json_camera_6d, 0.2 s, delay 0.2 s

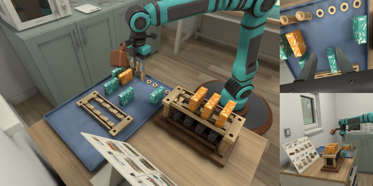R -7 -125 802, 1 72 70, 75 46 -48, 42. Camera 1436, -1 -71 -70
{"arm": {"position": [-0.007, -0.125, 0.802], "rotation": [0.665, -0.527, 0.529, 0.746, 0.456, -0.485], "gripper": 0.042}}

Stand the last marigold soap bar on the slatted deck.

{"arm": {"position": [-0.072, -0.139, 0.886], "rotation": [0.665, -0.528, 0.528, 0.747, 0.461, -0.480], "gripper": 0.042}}
